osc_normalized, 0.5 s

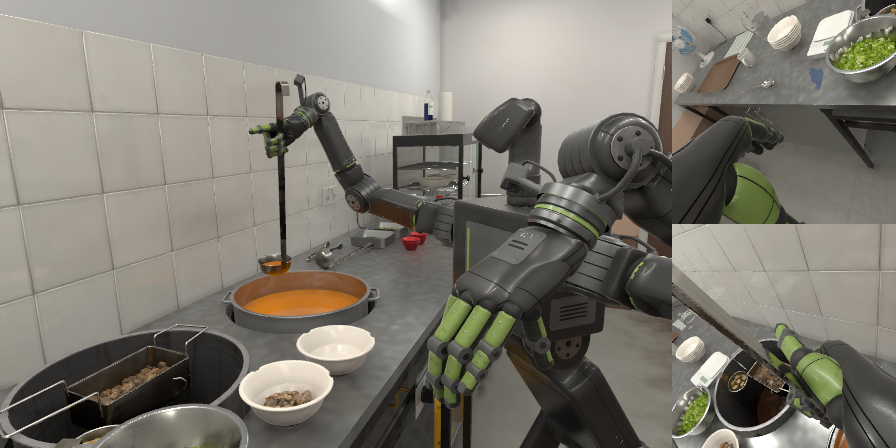R 455 -396 478, 23 79 -57, 90 -39 -19, 0, tips 62 98 79, 22 35 64, 5 37 70, -11 38 76, -29 43 46. L 411 433 289, 0 0 -100, -100 0 0, 96, tips 15 12 123, 21 -106 124, 4 -106 125, -13 -107 122, -28 -104 102. Camera 667 768 510, -29 -94 -19, -95 31 -3

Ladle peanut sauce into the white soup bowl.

[0.000, 0.000, 0.000, 0.000, 0.000, 0.000, 1.00, 0.000, 0.000, 0.000, 0.000, 0.000, 0.000, 0.000, 0.000, 0.000, 0.000, 0.000, 0.000, 0.000, 0.000, 0.000, 0.000, 0.000, 0.000, 0.000, 0.000, 0.000, -1.00, 0.000, 0.000, 0.000, 0.000, 0.000, 0.000, 0.000, 0.000, 0.000, 0.000, 0.000, 0.000, 0.000, 0.000, 0.000]
